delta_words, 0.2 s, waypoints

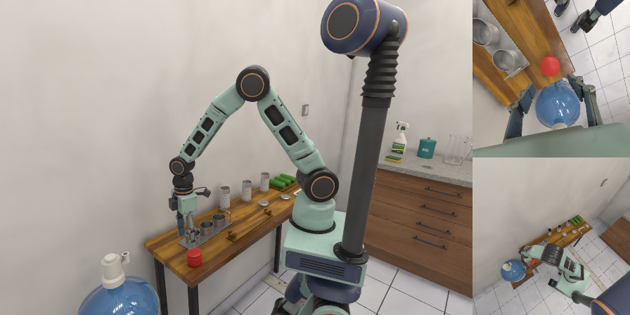R -177 563 810, 0 100 -1, 56 0 -83, 81. Base. Camera 684, 0 30 95, 100 -1 0

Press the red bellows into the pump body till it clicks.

R right 18 down 18 away 12 ccw 1 B500500500
